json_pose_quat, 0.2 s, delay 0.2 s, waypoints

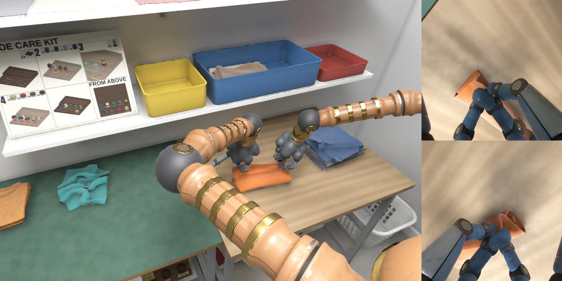R 795 -85 91, 30 5 -95, -96 0 -30, 3, tips 0 -4 174, 139 0 161, -1 19 179, 22 0 137. L 834 102 99, 30 -5 -95, 95 0 30, 0, tips 0 3 174, 139 0 161, -1 -16 178, 22 0 137. Base. Camera 79 498 920, 73 -26 -64, -33 -94 1
{"right": {"position": [0.795, -0.085, 0.091], "rotation": [0.124, -0.702, 0.695, -0.087], "gripper": 0.003, "thumb": [0.000, -0.004, 0.174], "index": [0.139, 0.000, 0.161], "middle": [-0.001, 0.019, 0.179], "ring": [0.022, 0.000, 0.137]}, "left": {"position": [0.834, 0.102, 0.099], "rotation": [0.124, 0.702, 0.695, 0.090], "gripper": 0.000, "thumb": [0.000, 0.003, 0.174], "index": [0.139, 0.000, 0.161], "middle": [-0.001, -0.016, 0.178], "ring": [0.022, 0.000, 0.137]}, "base": [0.000, 0.000, 0.000]}

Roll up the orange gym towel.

{"right": {"position": [0.811, -0.085, 0.071], "rotation": [0.135, -0.701, 0.693, -0.100], "gripper": 0.000, "thumb": [0.000, 0.005, 0.169], "middle": [0.000, 0.004, 0.171], "ring": [0.022, 0.000, 0.138]}, "left": {"position": [0.850, 0.102, 0.074], "rotation": [0.114, 0.703, 0.697, 0.081], "thumb": [0.000, -0.005, 0.169], "middle": [0.000, -0.003, 0.171], "ring": [0.023, 0.000, 0.137]}}
